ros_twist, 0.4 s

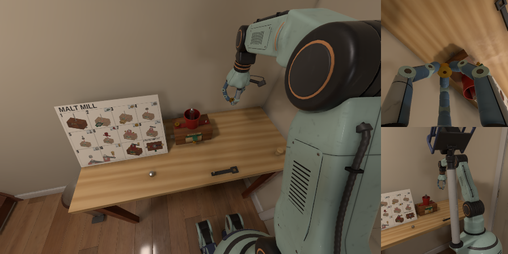R 514 -90 1036, 1 0 -100, -34 94 -1, 19, tips 0 -17 146, 16 9 146, -15 8 146. Base. Camera 50 195 1458, 62 -12 -77, -19 -98 0

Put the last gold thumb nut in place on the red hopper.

twist: {linear: {x: -0.009, y: 0.220, z: -0.053}, angular: {x: -0.01, y: 0.00, z: 0.02}}
gripper: {position: 0.004}
thumb: {thumb_x: 0.000, thumb_y: 0.000, thumb_z: 0.000}
index: {index_x: 0.000, index_y: 0.000, index_z: 0.000}
middle: {middle_x: 0.000, middle_y: 0.000, middle_z: 0.000}
cmd_vel: {linear: {x: 0.000, y: 0.000}, angular: {z: 0.000}}
